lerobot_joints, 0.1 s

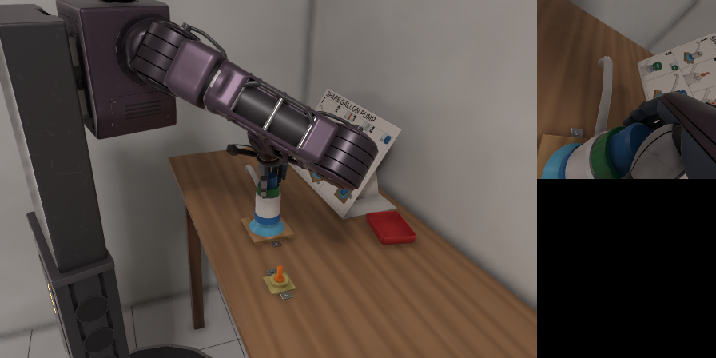R joints 57 50 -98 133 20 -57 56, 350 -54 132, 0 0 -100, 73 68 0, 66, tips 13 0 104, 18 78 105, 3 78 105, -10 79 102, -23 77 91. Torso joints 782. Base. Camera -197 -795 637, 53 71 -47, 81 -58 3
{"j1.pos": 56.6, "j2.pos": 50.2, "j3.pos": -98.1, "j4.pos": 132.5, "j5.pos": 20.4, "j6.pos": -56.7, "j7.pos": 55.6, "grip.pos": 82, "thumb_x.pos": 12.7, "thumb_y.pos": -0.1, "thumb_z.pos": 104.2, "index_x.pos": 17.7, "index_y.pos": 78.4, "index_z.pos": 105.4, "middle_x.pos": 3.2, "middle_y.pos": 78.5, "middle_z.pos": 105.4, "ring_x.pos": -10.4, "ring_y.pos": 78.8, "ring_z.pos": 101.9, "little_x.pos": -22.8, "little_y.pos": 76.5, "little_z.pos": 91.1, "t1.pos": 782.1, "forward.pos": 0.0, "left.pos": 0.0, "turn_left.pos": 0.0}

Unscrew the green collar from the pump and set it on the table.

{"j1.pos": 56.6, "j2.pos": 50.2, "j3.pos": -98.2, "j4.pos": 132.5, "j5.pos": 20.4, "j6.pos": -56.7, "j7.pos": 55.6, "grip.pos": 68, "thumb_x.pos": 12.7, "thumb_y.pos": 5.8, "thumb_z.pos": 104.2, "index_x.pos": 17.7, "index_y.pos": 73.6, "index_z.pos": 105.4, "middle_x.pos": 3.2, "middle_y.pos": 73.6, "middle_z.pos": 105.4, "ring_x.pos": -10.4, "ring_y.pos": 72.9, "ring_z.pos": 101.9, "little_x.pos": -22.8, "little_y.pos": 71.7, "little_z.pos": 92.1, "t1.pos": 782.1, "forward.pos": 0.0, "left.pos": 0.0, "turn_left.pos": 0.0}
